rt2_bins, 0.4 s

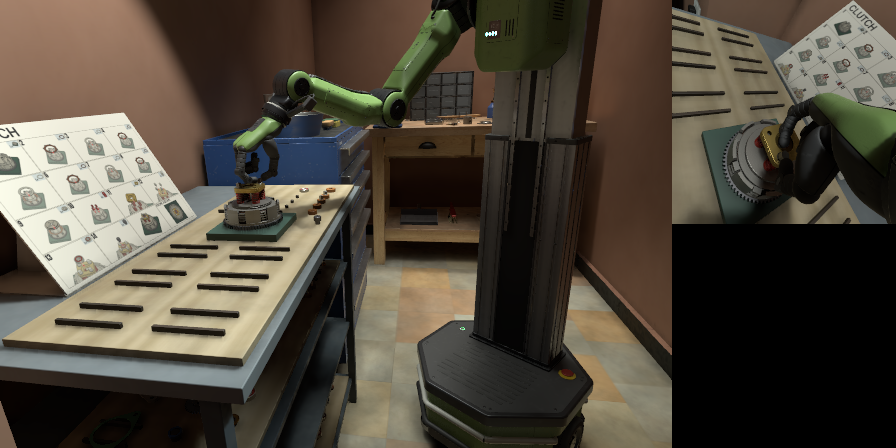R 691 -224 932, 0 0 -100, 98 -18 0, 4, tips 13 32 106, 25 58 108, 7 45 70, -10 41 62. Base. Camera 1144 553 1121, -62 -72 -31, -75 66 -5

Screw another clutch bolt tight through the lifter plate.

0 128 128 128 128 128 128 255 132 137 126 123 119 125 128 128 128 128 128 128 128 128 128
